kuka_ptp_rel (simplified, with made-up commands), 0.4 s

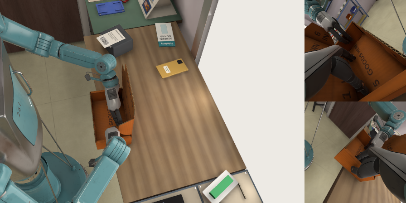R joints 25 31 -40 106 59 -70 -46, 387 -100 841, 8 0 -100, 8 100 0, 17, tips 19 54 119, 25 85 128, 4 85 125. L joints 30 21 -42 90 60 -67 -61, 430 56 814, 15 -4 -99, 5 100 -3, 94, tips 12 10 123, 21 -99 126, 4 -100 125. Torso joints 356. Base. Camera 330 -554 1883, 21 49 -84, 95 -29 6

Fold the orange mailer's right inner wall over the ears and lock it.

R: PTP_REL {A1 0.13, A2 0.20, A3 0.14, A4 0.52, A5 0.15, A6 -0.35, A7 0.36}
R: GRIP(0.6)
R: SET_index({index_x 0.0, index_y -0.1, index_z 0.2})
R: SET_middle({middle_x 0.0, middle_y -1.8, middle_z -0.3})
L: GRIP(92.3)
L: SET_thumb({thumb_x -0.7, thumb_y 1.2, thumb_z -0.3})
L: SET_index({index_x 0.1, index_y -1.0, index_z 0.2})
